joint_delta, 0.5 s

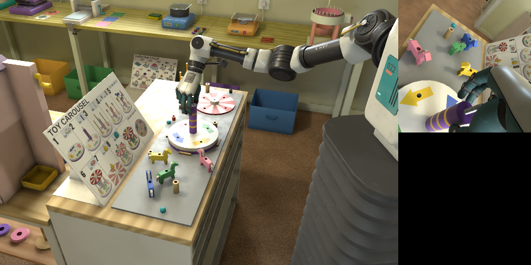R joints 32 46 59 75 -90 -76, 464 -510 954, 1 0 -100, 55 83 1, 38, tips 15 19 125, 24 73 125, 6 72 125, -10 40 66, -22 40 59. Torso joints 449. Base. Camera 559 622 1652, -9 -81 -58, -99 11 0

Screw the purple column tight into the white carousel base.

R500499499497501501494t500501500i500495500m500496500r500500500l500500500 B500500500
